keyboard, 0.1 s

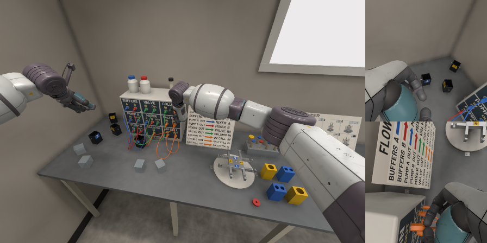R -63 475 737, -57 57 59, 56 79 -23, 0, tips 22 44 133, 29 66 136, 8 54 90. L -471 350 598, 42 81 41, 90 -31 -31, 6, tips 24 -39 133, 26 -77 135, 9 -54 93. Base. Camera 1536, 0 58 82, 100 0 0

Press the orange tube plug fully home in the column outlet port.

R> index 0 -1 0 middle -1 1 -2
